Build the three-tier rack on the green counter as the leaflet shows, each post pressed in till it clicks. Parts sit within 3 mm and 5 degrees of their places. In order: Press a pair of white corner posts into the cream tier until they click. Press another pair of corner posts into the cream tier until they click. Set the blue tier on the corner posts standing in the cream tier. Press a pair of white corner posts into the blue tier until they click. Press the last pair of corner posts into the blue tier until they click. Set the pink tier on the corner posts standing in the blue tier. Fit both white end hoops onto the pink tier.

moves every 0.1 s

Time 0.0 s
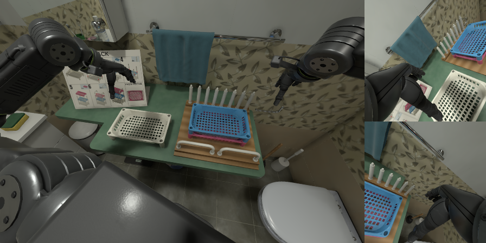C552 R578571335500600500547500588081t513490603i518589604m503590605r489590602l476588586e607518249 L449575345500600500452500412081t513510603i518411604m503410605r489410602l476412586e384562282 E528552

R500499498 L500499498
hold
Li501500500r500509501l500502501
R501500499 L501499499m501500500r500536496l502520506
R501500499 Li502500500m502500500r502553473l505545497
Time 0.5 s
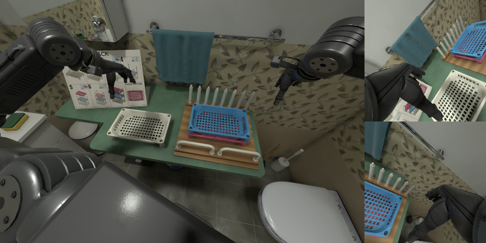C552 R578571335500600500547500588081t513490603i518589604m503590605r489590602l476588586e607518249 L449575345500600500452500412081t513510603i519411604m504410605r489436601l478426591e384562282 E528552

Lr502542457l506551473
Lr502518463l503530461
Ll501509472
Ll500500487
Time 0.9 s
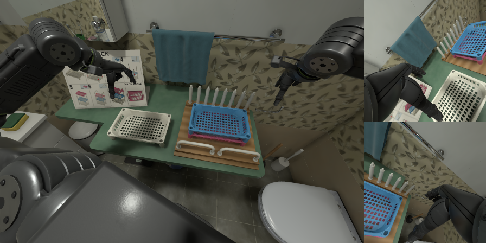C552 R578571335500600500547500588081t513490603i518589604m503590605r489590602l476588586e607518249 L449575345500600500452500412081t513511603i520411604m505410605r491466559l482467554e384561282 E528552

Lr500500496l501500495
hold
Ri501500500r500491501l500498501 Lr500500498
Rm501500500r500464495l502480506
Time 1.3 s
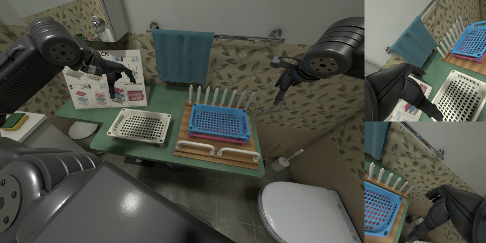C552 R578571335500600500547500588081t513490603i518589604m503590605r489583603l477586587e607518249 L449575345500600500452500412081t513511603i520411604m505410605r491467556l482467550e384561282 E528552

Ri502500500m502500500r502447472l505455497
Rr502458456l506449473
Rr502482464l503470461
Rl502491469
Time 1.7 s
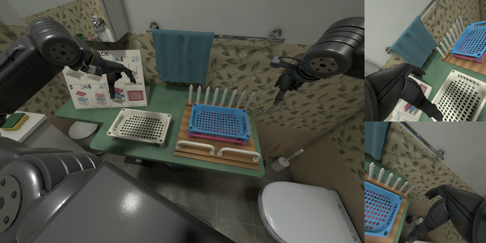C552 R578571335500600500547500588081t513490603i520589604m505590605r491533560l482532558e607518249 L449575345500600500452500412081t513511603i520411604m505410605r491467556l482467550e384561282 E528552

Rl500500489
Rr500501496l500500496
R500497498l500500498 L500497498
R500492498r500500498e500493500 L500492498e500492500
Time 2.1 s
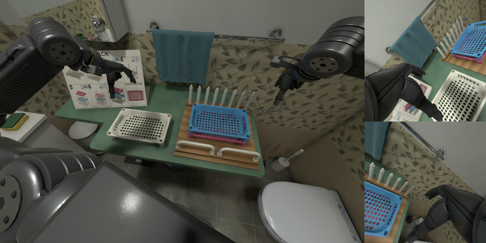C552 R578571335500600500547500588081t513489603i520589604m505590605r491534556l482532550e606518249 L449574345500600500452500412081t513511603i520411604m505410605r491467556l482467550e384562282 E528552

R500484498e500485501 L500484498e500484500
R501477498e500477501 L501477499e500476501
R501471498e500473500 L501470498e501473502
R501467499e499471500 L501466498e501471504
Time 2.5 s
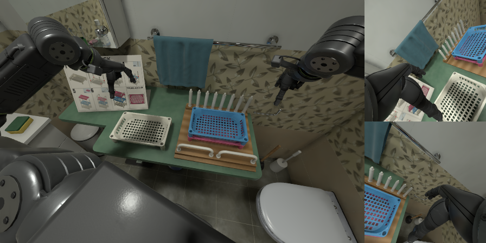C552 R578571334500600500547500588081t513489603i520589604m505590605r492533556l482532550e607519249 L449574345500600500452500412081t513511603i520411604m505410605r491467556l482467550e384563283 E528552

R500468499e499473500 L500468498e501472503
R500471499e499475500 L500472499e500474502
R500476498e500477501 L500476499e500476501
R501475498e500476501 L500475499e500475501
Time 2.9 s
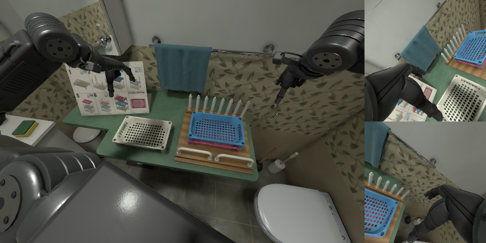C552 R578570334500600500547500588081t513489603i520589604m505590605r492533556l482532550e606519248 L449573345500600500452500412081t513511603i520411604m505410605r491467556l482467550e384562283 E528552

R501475498e500476501 L500475498e500475500
R501474498e500476501 L501475498e500475500
R500475498e500475501 L501475498e500475501
R500474499e500474501 L501474498e500474501
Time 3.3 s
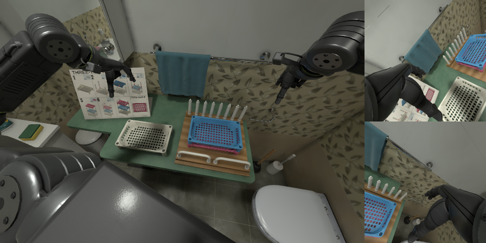C552 R578570334500600500547500588081t513489603i520589604m505590605r492533556l482532550e606519248 L449573345500600500452500412081t513511603i520411604m505410605r491467556l482467550e384562283 E528552

R500477499e500475502 L500476498e500474499
R501483499e500479502 L500482498e499477498
R501491498 L500490499
hold
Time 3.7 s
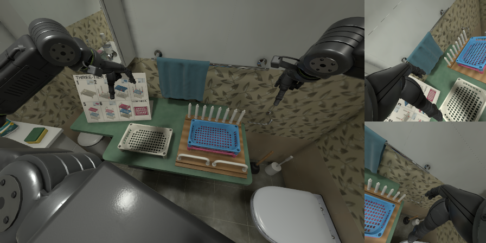C552 R578571335500600500547500588081t513489603i520589604m505590605r492533556l482532550e607518249 L449575345500600500452500412081t513511603i520411604m505410605r491467556l482467550e384562282 E528552

L501498499
hold
hold
hold
B500500501
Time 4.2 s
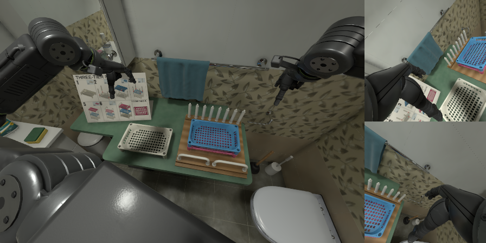C552 R578571334500600500547500588081t513489603i520589604m505590605r492533556l482532550e606518249 L449575345500600500452500412081t513511603i520411604m505410605r491467556l482467550e384561282 E528552

B503497510
B509493527
B516488545
B520486557
